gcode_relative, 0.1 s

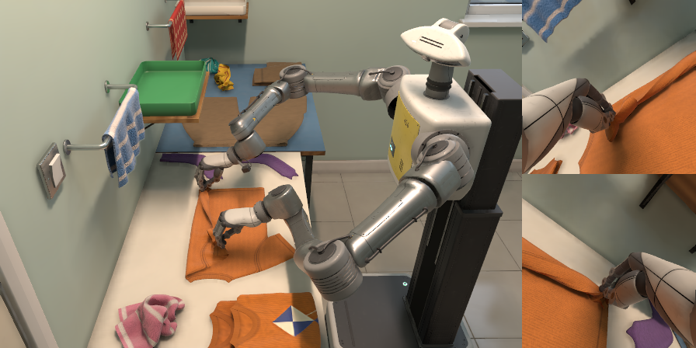R 735 -152 35, 32 0 -95, 95 1 32, 0, tips 19 54 130, 29 58 135, 5 58 136, -11 52 131. L 650 138 50, 39 3 -92, -92 -9 -39, 0, tips 20 -59 129, 23 -65 137, 6 -49 130, -11 -54 131. Base. Camera 537 1149 984, 0 -82 -57, -100 0 -1

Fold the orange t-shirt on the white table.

T1 G91 G1 X-0.3 Y-0.1 Z-2.1
T2 G91 G1 X-3.1 Y-0.7 Z-6.7 A0.0 B-0.3 C0.3 S0.0
